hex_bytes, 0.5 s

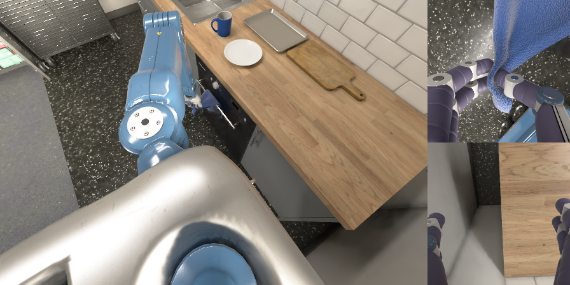R 611 439 58, 0 100 0, -53 0 85, 126, tips 0 -75 146, 12 74 147, -12 74 147. L -123 833 609, 3 97 22, 91 7 -41, 0, tips 0 2 141, 12 -14 145, -12 -13 145. Camera 1553, -1 91 41, 100 2 0

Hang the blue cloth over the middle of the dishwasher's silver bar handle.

80080080080080080000080080080080080080080080080072E8A5A5089F8817E9FFF800800800800800800800800800
